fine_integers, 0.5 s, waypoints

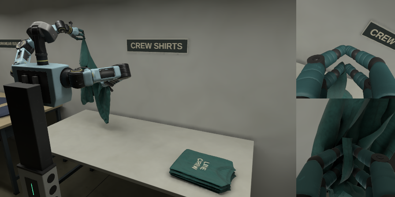R 611 -18 463, 63 74 -23, -75 51 -41, 0, tips 18 -4 131, 19 10 133, -19 8 132, -19 -6 131. L 601 138 840, 94 -9 -33, 5 -92 40, 0, tips 19 4 131, 19 -4 133, -19 -7 133, -19 5 132. Base. Camera -858 -1077 865, 87 38 -30, 40 -92 -2
61119,-1806,46308,-10997,14382,3085,0,1843,-386,13140,1857,974,13256,-1857,824,13219,-1857,-620,13142,60083,13845,83969,23102,3898,15975,0,1857,438,13096,1857,-450,13281,-1857,-744,13332,-1857,463,13211,0,0,0

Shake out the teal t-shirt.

61983,-5010,51049,-13363,13477,1690,0,1849,2447,11204,1857,-3196,10075,-1857,-3207,10074,-1857,3165,10152,60172,17502,81839,22589,6396,14828,0,1857,-2212,11287,1857,3649,9880,-1857,3515,9849,-1857,-3571,9884,-22,-2,0
